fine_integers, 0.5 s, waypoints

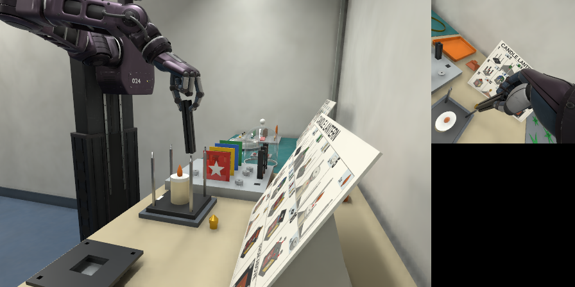R 548 -273 248, 4 7 -100, 95 30 6, 13, tips 13 25 105, 21 51 105, 5 50 106, -8 35 47, -18 35 43. Base. Camera 920 -757 287, -51 83 -20, 85 53 2
54798,-27334,24754,-18486,-25229,-1307,1278,1296,2536,10460,2071,5136,10528,478,5011,10565,-820,3526,4713,-1841,3489,4295,0,0,0

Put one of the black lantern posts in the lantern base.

54939,-27273,24488,-17920,-25656,-1126,36,1350,4145,9958,1836,4404,10276,448,4132,10180,-823,3584,4704,-1814,3492,4289,0,3,-1
